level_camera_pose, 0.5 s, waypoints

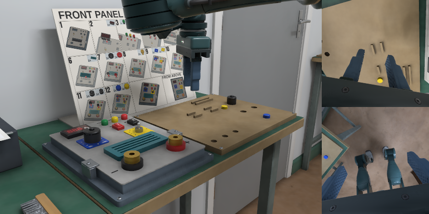R 527 -1 835, 0 100 0, 99 0 15, 110. L 75 177 759, -1 100 0, -27 0 96, 39. Base. Camera 269, 0 30 95, 100 1 0
R632500459500600500599500515110 L519544440499600500473500596039 B500500500

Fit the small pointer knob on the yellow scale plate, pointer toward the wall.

L551553469500600500478500598039
